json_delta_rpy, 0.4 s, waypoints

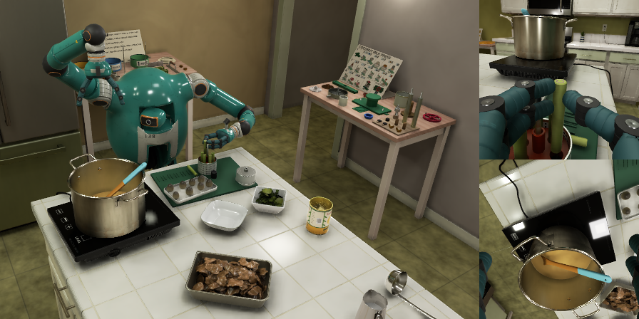R 442 -309 422, 11 -3 -99, 18 98 0, 126, tips 0 -75 146, 12 74 147, -12 74 147. L 380 141 135, 35 -94 1, -94 -35 0, 6, tips 0 12 144, 12 -11 146, -12 -12 146. Base. Camera 2062 -615 1115, -76 42 -50, 45 89 6

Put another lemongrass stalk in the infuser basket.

{"right": {"position": {"x": 0.0, "y": 0.1, "z": -0.3}, "thumb": {"thumb_x": 0.0, "thumb_y": 0.1, "thumb_z": 0.0}, "index": {"index_x": 0.0, "index_y": -0.1, "index_z": 0.0}, "middle": {"middle_x": 0.0, "middle_y": -0.1, "middle_z": 0.0}}, "left": {"position": {"x": -0.1, "y": 0.0, "z": -10.4}, "grip": 0.00, "thumb": {"thumb_x": 0.0, "thumb_y": -10.8, "thumb_z": -4.9}, "index": {"index_x": 0.0, "index_y": 8.7, "index_z": -3.2}, "middle": {"middle_x": 0.0, "middle_y": 8.9, "middle_z": -3.9}}}
